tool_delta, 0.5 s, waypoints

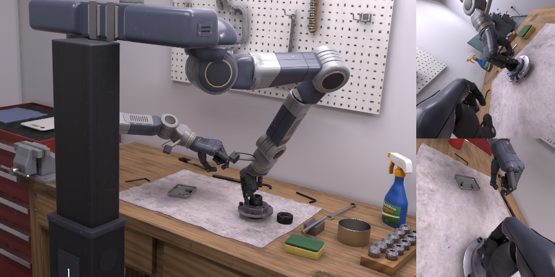R 150 616 1591, 0 100 1, -30 -1 95, 0, tips 21 44 80, 18 45 123, 6 43 74, -10 40 66, -22 39 60. L 69 576 1745, 49 86 13, -81 40 43, 9, tips 18 -30 106, 18 -64 108, 6 -44 74, -10 -40 66, -21 -39 60. Base. Camera 677, 1 26 97, 100 -4 0

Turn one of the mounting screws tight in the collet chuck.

R503497508501500553500t500500500i499507502m500500500r500500500l500500501 L501500499500500500499t500499500i500500500m500501499r500500499l499500500 B500500500
